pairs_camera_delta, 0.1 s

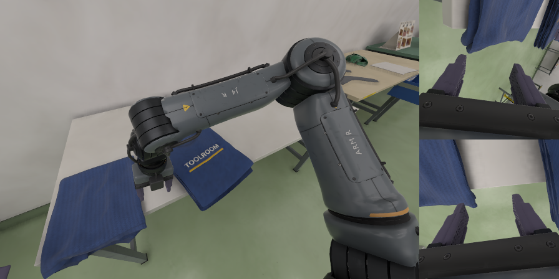R -171 161 441, -20 75 63, 86 -17 47, 69. L -475 322 313, 67 20 72, 58 -75 -33, 68. Base. Head -43 46. Camera 1332, 0 -70 -72

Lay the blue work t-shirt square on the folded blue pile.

R: position x=-4 y=+8 z=-4 rotation rx=-3.5 ry=-4.7 rz=+4.5 | L: position x=-5 y=+1 z=+2 rotation rx=-0.1 ry=-0.1 rz=+0.2 | base forward=+0 left=+0 turn_left=+0.0
